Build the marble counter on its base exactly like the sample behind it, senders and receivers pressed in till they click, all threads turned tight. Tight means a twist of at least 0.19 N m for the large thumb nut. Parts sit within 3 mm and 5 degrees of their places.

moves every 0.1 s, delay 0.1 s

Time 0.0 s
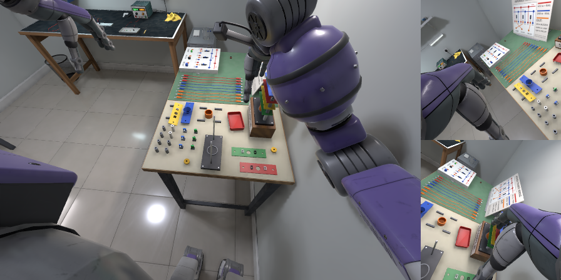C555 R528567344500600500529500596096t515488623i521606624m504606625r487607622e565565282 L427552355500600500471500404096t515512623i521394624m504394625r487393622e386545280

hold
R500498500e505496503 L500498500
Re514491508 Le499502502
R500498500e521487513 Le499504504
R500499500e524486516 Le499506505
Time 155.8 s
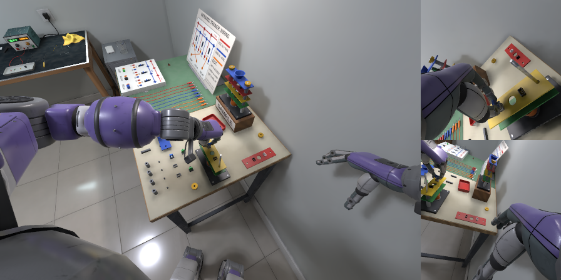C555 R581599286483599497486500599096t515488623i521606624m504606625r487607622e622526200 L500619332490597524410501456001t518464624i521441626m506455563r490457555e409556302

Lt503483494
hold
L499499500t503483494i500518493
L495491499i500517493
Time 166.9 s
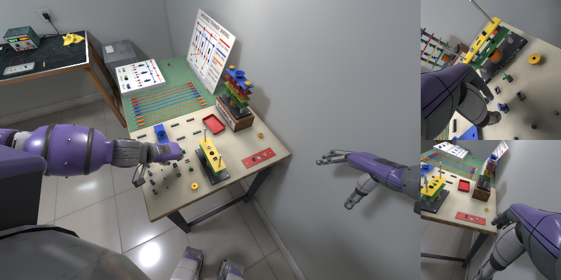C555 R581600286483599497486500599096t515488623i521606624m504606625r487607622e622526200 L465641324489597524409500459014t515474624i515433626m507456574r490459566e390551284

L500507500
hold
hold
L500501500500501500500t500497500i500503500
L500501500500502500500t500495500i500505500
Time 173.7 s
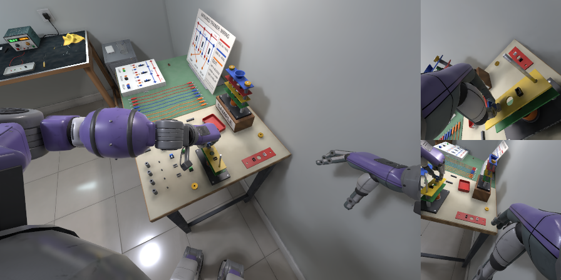C555 R581600286483599497486500599096t515488623i521606624m504606625r487607622e622526200 L500622332499596527412512454000t511464623i516442626m507455562r490457556e406560298

hold
hold
L499506496
L500504496
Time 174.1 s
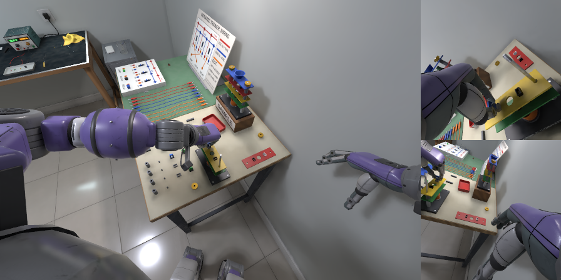C555 R581600286483599497486500599096t515488623i521606624m504606625r487607622e622526200 L500622332499596528412512454000t511464623i516442626m507455562r490457556e406560298

L500504497
hold
hold
L499507496500501499500
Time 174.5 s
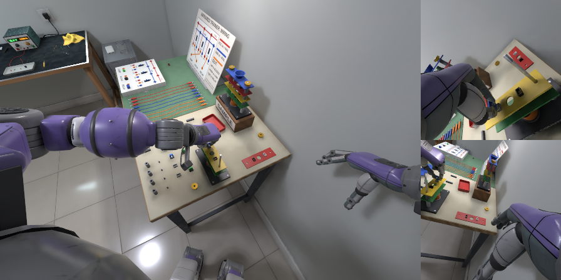C555 R581600286483599497486500599096t515488623i521606624m504606625r487607622e622526200 L500622332498596527412512454000t512464623i516442626m507455562r490457556e406560298

L498509496501501498500
L498509495500500498500
hold
hold
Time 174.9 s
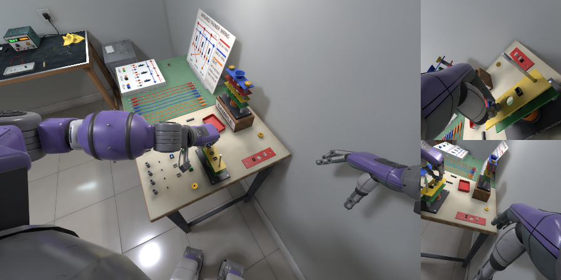C555 R581600286483599497486500599096t515488623i521606624m504606625r487607622e622526200 L499623332501596529412515454000t512464623i516442626m507455562r490457556e405560296

L502502499495501507500t510473488i507531484
L504498501492501513500t509477491i505528487
L504497502494502511500t508479492i505525488
L502497501497502505500t507481493i505523490
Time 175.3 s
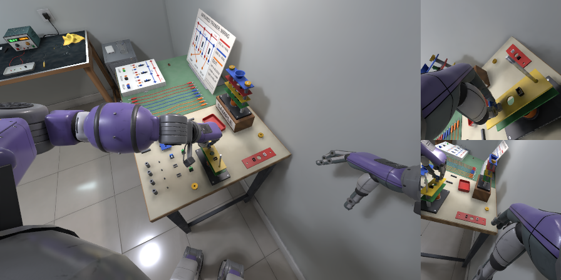C555 R581600286483599497486500599096t515488623i521606624m504606625r487607622e622526200 L500622332491597523411503454001t514464623i516442626m507455562r490457556e409559300

L499495500499502501500i504522491
L499493500500502500500t505481493i504520492
L500495500t503482494i504519493
hold
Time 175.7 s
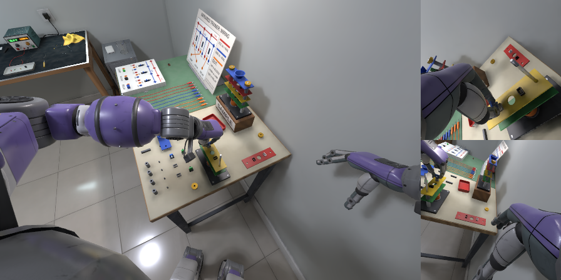C555 R581599286483599497486500599096t515488623i521606624m504606625r487607622e622526200 L500619332490597523410501457002t517465624i519442626m507455562r490457556e410557302

Lt502483494i499519491
Lt504483494
L499499500t505484494i499518492e499495502
L495491499
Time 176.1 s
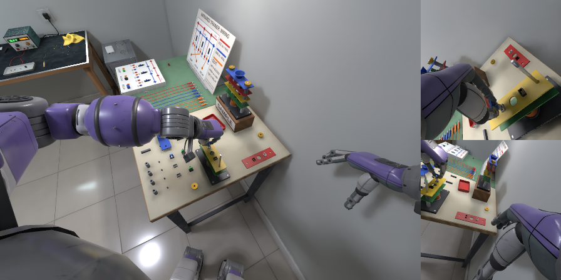C555 R581600286483599497486500599096t515488623i521606624m504606625r487607622e622526200 L500619332490597523410501457002t515466624i517443625m507455562r490457556e410556302

L489483498i501517493
L474483494499500500500
L460486490499501500500t501483494i503516494
L452494488
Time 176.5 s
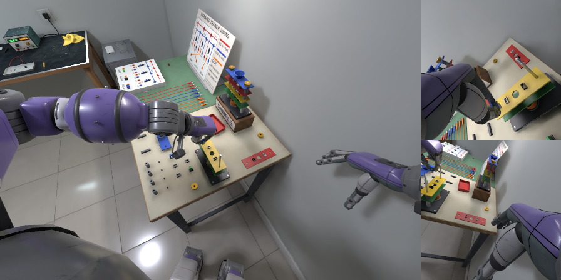C555 R581600286483598497486500599096t515488623i521606624m504606625r487607622e621526200 L492613331490597522410501457002t518466624i516443625m507455562r490457556e404551300

L450504487
L456518489
L463531491499501500500
L471543493t500483494i503517493
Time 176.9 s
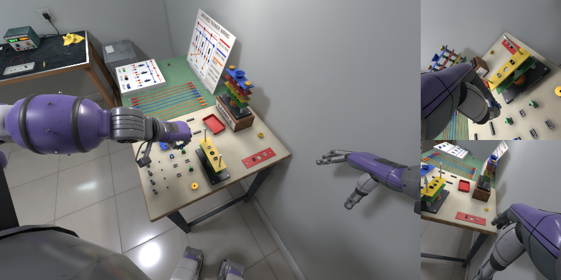C555 R581600286483598497486500599096t515488623i521606624m504606625r487607622e622526200 L472618326491597522409501458002t517466624i516442626m507455562r490457556e388543285

L479547495
L487543497499500500500
L493535498
L497527498
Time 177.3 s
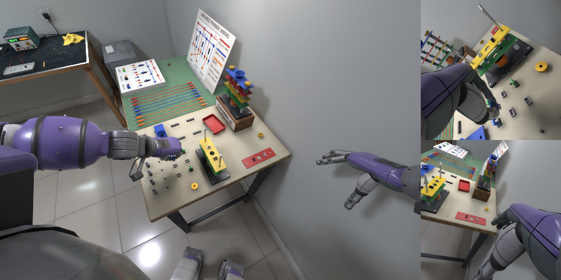C555 R581600286483599497486500599096t515488623i521606624m504606625r487607622e622526200 L465634325491597521409500459002t515466624i517443626m507455562r490457556e388546283

L499519499
L500509500
L500504500
hold
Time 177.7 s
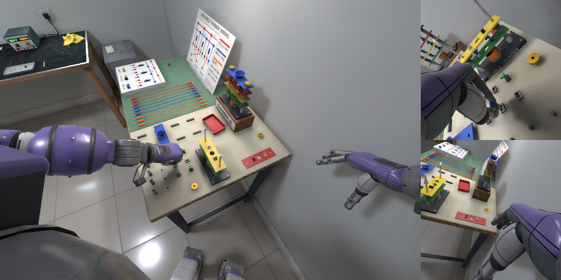C555 R581600286483599497486500599096t515488623i521606624m504606625r487607622e622526200 L465641324491597521409500459002t514466624i518443626m507455562r490457556e390551284

hold
L500503498509497500500
L500505497517495500500e498516486
L501504496514496500500e499513489
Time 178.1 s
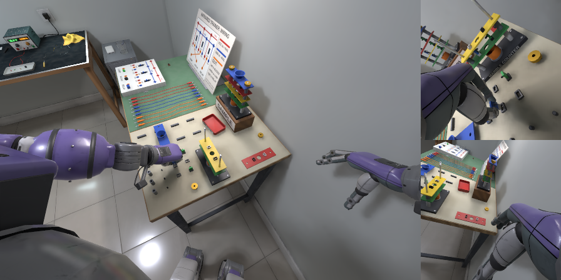C555 R581600286483599497486500599096t515488623i521606624m504606625r487607622e622526200 L465642324490595528410503457002t514466624i518443626m507455562r490457556e389552282

hold
hold
L500501500500500500500
hold
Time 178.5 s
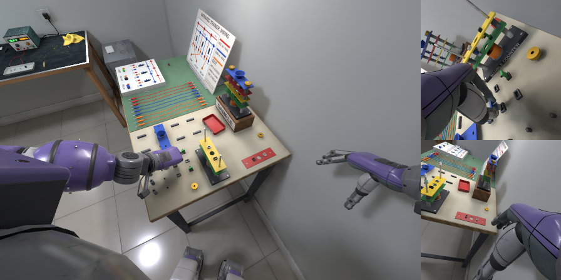C555 R581600286483599497486500599096t515488623i521606624m504606625r487607622e622526200 L465642324489593536411508455002t514466624i518443626m507455562r490457556e389555279

hold
hold
L500502500500499500500
L500504499
L500505499
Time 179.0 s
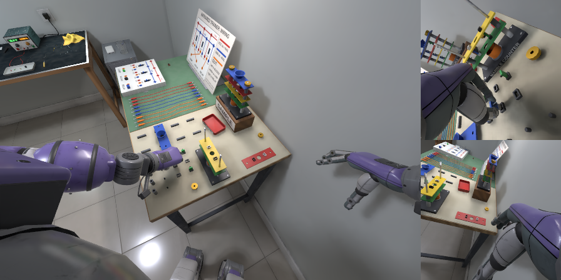C555 R581600286483599497486500599096t515488623i521606624m504606625r487607622e622526200 L465642324489593536411508454002t514466624i518443626m507455562r490457556e389556279

L500506500t504483495
L500506500
L500504500
L500500500
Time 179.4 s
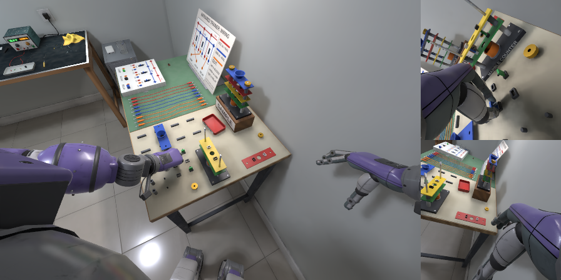C555 R581600286483599497486500599096t515488623i521606624m504606625r487607622e622526200 L465644324489593536412508454002t514466624i518443626m507455562r490457556e390557279

hold
hold
hold
hold
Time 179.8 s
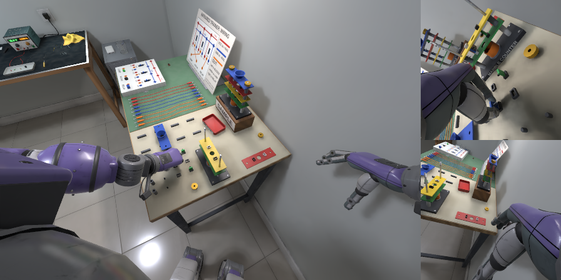C555 R581600286483599497486500599096t515488623i521606624m504606625r487607622e622526200 L465644324489593536412508454002t515466624i518443626m507455562r490457556e390557279

hold
Lt503486495i501513495
Lt501495499i500505499
Lt500501500i500499500
hold
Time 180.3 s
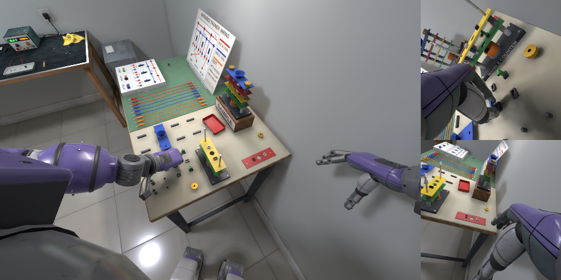C555 R581600286483599497486500599096t515488623i521606624m504606625r487607622e622526200 L465644324489593536412508454003t514466624i517442626m507455562r490457556e390557279

Lt500502500i500499500
Lt500502500i500498500
Lt501505500i500494500m500500501r500500501
Lt501506500i499492499m500501505r500502505
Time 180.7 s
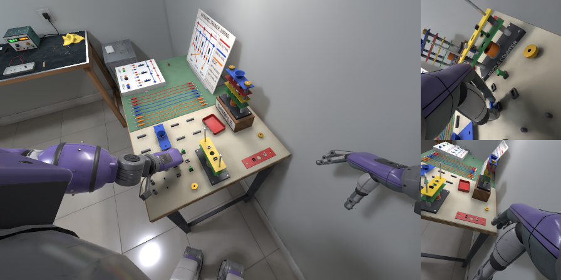C555 R581600286483599497486500599096t515488623i521606624m504606625r487607622e622526200 L465644324489593536412508454006t514469624i517440626m507455562r490457556e390557279

Lt500504500i498494500m500502507r500501505
Lt500502500i498497500m500502508r500501506
L500499500m499500506r500501505
L500493500499501500500m500500502r500501504
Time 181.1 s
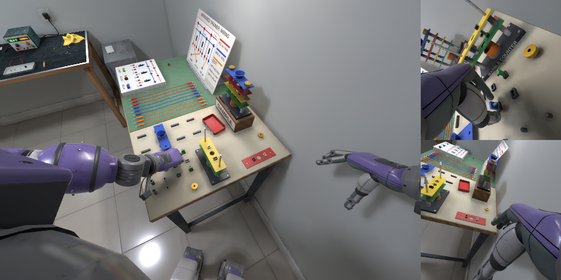C555 R581600286483599497486500599096t515488623i521606624m504606625r487607622e622526200 L465644324489593536412508454014t515474624i515432626m507457569r490459562e390557279

L499486500497502500500m500500502
L499480501494503501500m500500502
L499479501492504501500
L500489501491505501500
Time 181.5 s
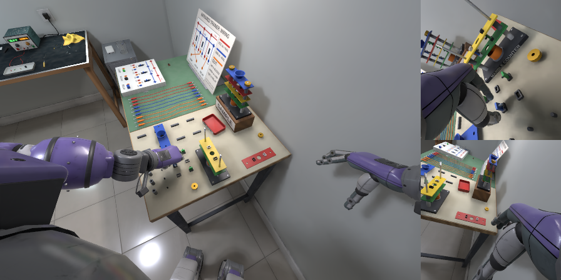C555 R581600286483599497486500599096t515488623i521606624m504606625r487607622e622526200 L465638324489594531410504457014t515474624i515432626m506457573r490460566e388551281

L500503501493504501500
L500513501496502501500
L500516500
L500514500
